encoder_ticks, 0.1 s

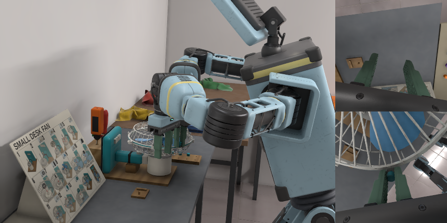R joints 117 8 -98 105 -86 81 -36, 374 42 172, 0 2 -100, -74 -68 -1, 13. L joints 117 70 -87 126 97 -96 -144, 381 315 232, 0 0 -100, 35 94 0, 46. Torso joints 452. Base. Camera 121 1691 734, 17 -95 -26, -98 -19 5
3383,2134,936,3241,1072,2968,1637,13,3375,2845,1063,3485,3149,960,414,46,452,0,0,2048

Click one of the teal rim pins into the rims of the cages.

3374,2132,925,3238,1062,2962,1636,6,3377,2844,1064,3482,3150,959,413,46,451,0,0,2048
